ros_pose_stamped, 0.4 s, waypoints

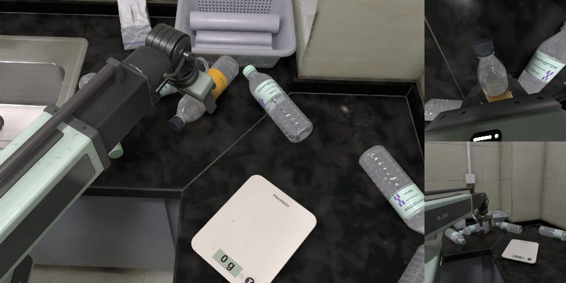R 414 612 48, 18 28 -94, -84 54 0, 58. Camera 463 -6 820, -2 55 -84, 100 4 1
pose: {position: {x: 0.4145, y: 0.6115, z: 0.0475}, orientation: {x: -0.475, y: 0.863, z: 0.080, w: 0.150}}
gripper: {position: 0.0581}

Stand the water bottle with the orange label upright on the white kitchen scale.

pose: {position: {x: 0.4183, y: 0.5994, z: 0.0495}, orientation: {x: -0.494, y: 0.851, z: 0.058, w: 0.171}}
gripper: {position: 0.0481}
